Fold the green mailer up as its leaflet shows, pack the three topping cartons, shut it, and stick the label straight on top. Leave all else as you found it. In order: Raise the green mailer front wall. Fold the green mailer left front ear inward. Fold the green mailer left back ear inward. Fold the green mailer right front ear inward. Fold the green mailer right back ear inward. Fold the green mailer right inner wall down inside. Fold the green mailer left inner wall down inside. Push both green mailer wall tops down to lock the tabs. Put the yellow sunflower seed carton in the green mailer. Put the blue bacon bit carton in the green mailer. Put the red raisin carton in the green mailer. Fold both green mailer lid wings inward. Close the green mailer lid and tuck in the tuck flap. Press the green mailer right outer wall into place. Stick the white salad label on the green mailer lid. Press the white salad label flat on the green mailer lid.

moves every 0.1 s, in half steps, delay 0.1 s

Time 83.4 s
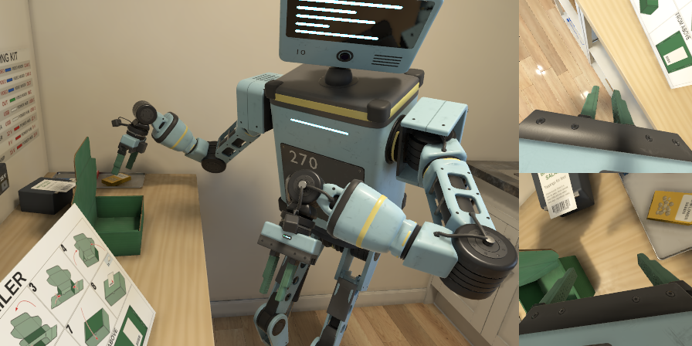C521 R391621544467593483504519598110e468613578 L517617391474586456415501552024e599580379

R507500528500504500500 B500499511
R506500527500504500500 B501499511
R507502522500504500500 B501500510
R507502519501504499500 B501500509
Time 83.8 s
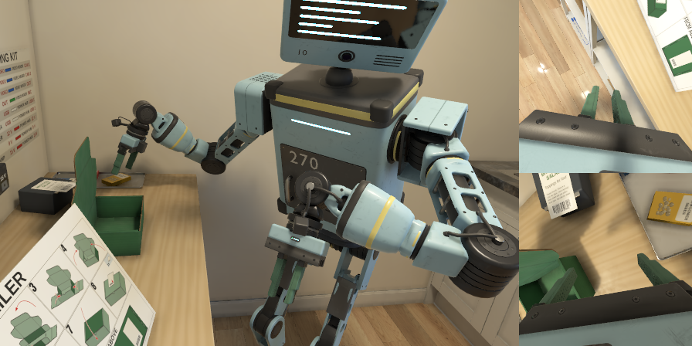C521 R391621544467593483504519598110e468614577 L521617390476586456413501549024e603580380

R505500518 B500500507
R504498517500502500500 B500499506
R504500514 B500499506
R502500510500502500500 B500500505
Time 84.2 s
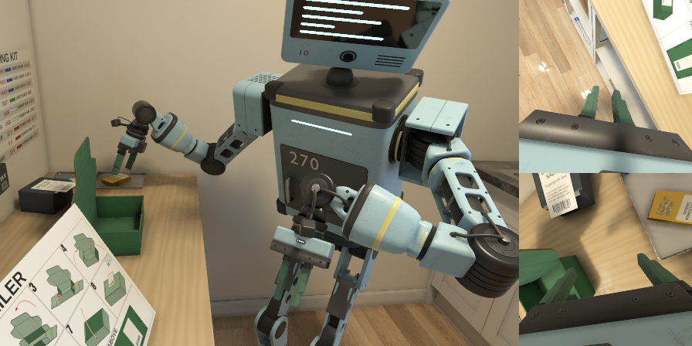C521 R391621544467593483504519598110e468614576 L523617389477586455412501547024e605580381

R502500507 B500500503
R502500504500502500500 B500500502
R502500504
R504500517500502500500
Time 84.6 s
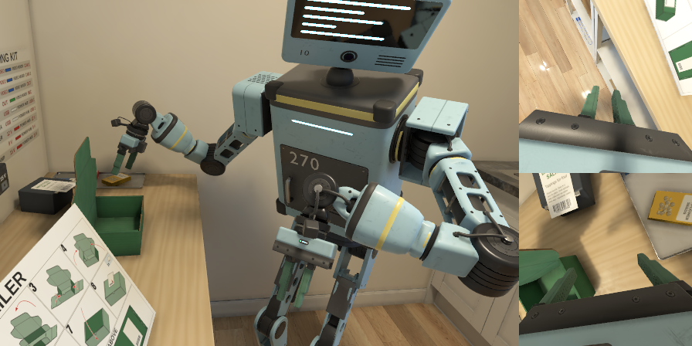C521 R391621544467593483504519598110e468614576 L525617388477586455411501546024e606580381

R507500519500504500500 B500499502
R506500514 B500498504
R506502511500502500500 B499498506
R506502514500504500500 B499497507
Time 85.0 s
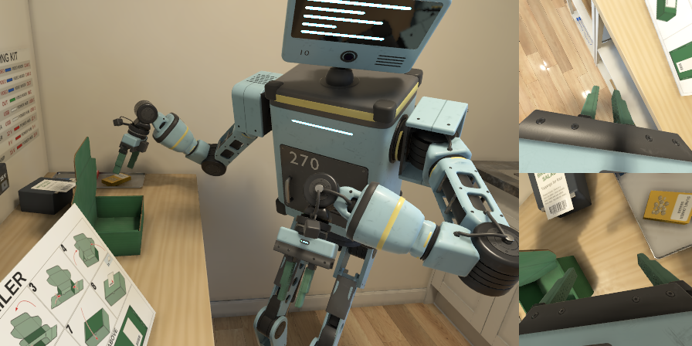C521 R392621546467593484505519598110e469615576 L525617388477586455411501546024e607580382

R509498516500504500500 B498496509
R511500518500504500500 B498496511
R513502522500506500500 B498495513
R514500523500506500500 B498494514
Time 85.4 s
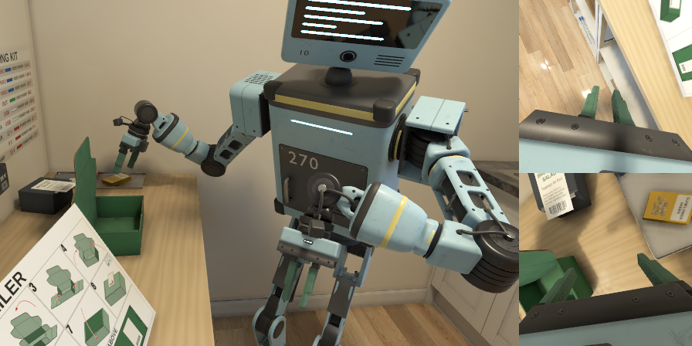C521 R392621546467593484506519598110e468616576 L528617389479586454410501543024e610580385

R516500525500506500500 B497494516
R516500527500506500500 B497494517
R519500530500506500500 B497493518
R520500531500508500500 B497492519
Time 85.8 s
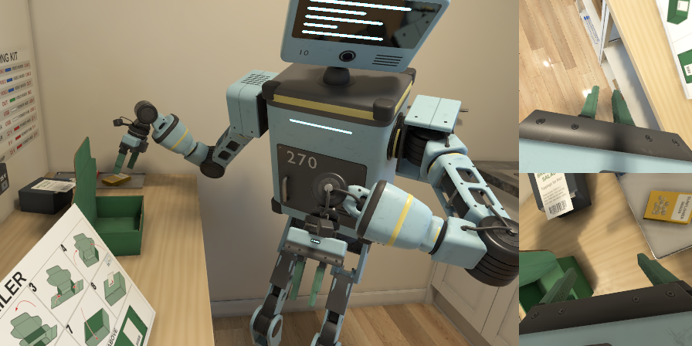C521 R392620546466593483505519598110e468617575 L532617390481586453408501538024e614580391

R520502531501508499500 B496492520
R520500534501508499500 B496492521
R523500537500510500500 B496491522
R523500537500510500500 B496491523
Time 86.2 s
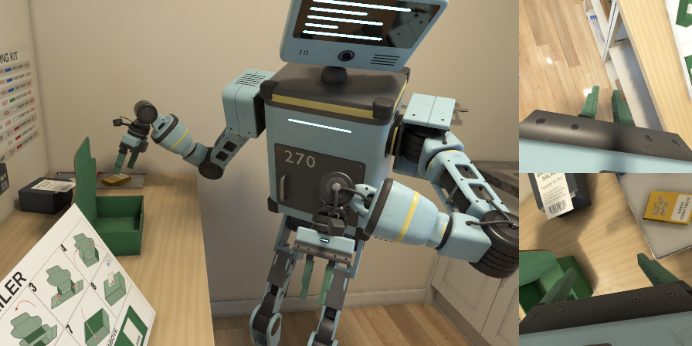C521 R392621546467593484505519598110e467618575 L537617391484586452406501533024e618580396

R522502536500508500500 B496491524
R523502537500508500500 B496491524
R525500538500510500500 B496491523
R525500538500510500500 B496491523
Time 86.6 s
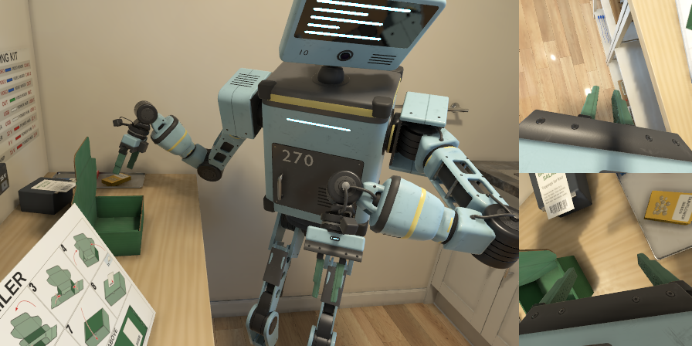C521 R392621546467593484505519598110e466620574 L544617393488586451403501525024e625580406

R523500537500510500500 B496490524
R523500537501510499500 B496490524
R523500537501508499500 B496491523
R522500536500508500500 B497492522
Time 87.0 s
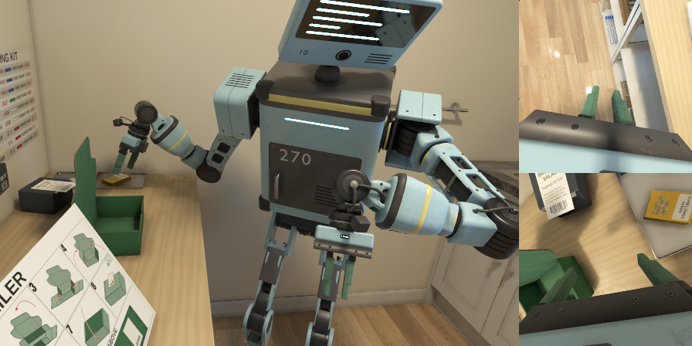C521 R392621545467593484505519598110e465621573 L549617396491586450402501518024e630580415

R522500533500508500500 B497492521
R520500531500508500500 B496492520
R519500533500508500500 B496492520
R517502532500508500500 B497492519
